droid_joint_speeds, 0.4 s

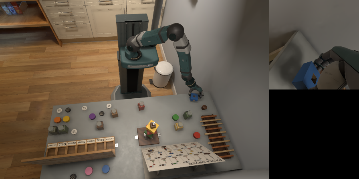R joints -55 45 110 -20 -27, 396 476 68, 32 -2 -95, 23 97 6, 51, tips 15 13 124, 21 79 125, 4 79 125. Torso joints 696. Base. Camera 896 -115 1115, -50 9 -86, 11 99 3

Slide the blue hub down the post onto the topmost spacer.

[0.23, -0.22, 0.63, -0.40, 0.00, 0.62, 0.000, 0.000, 0.000, 0.000, 0.000, 0.000, 0.000, 0.000, 0.000, 0.000, 0.000, 0.000, 0.000]
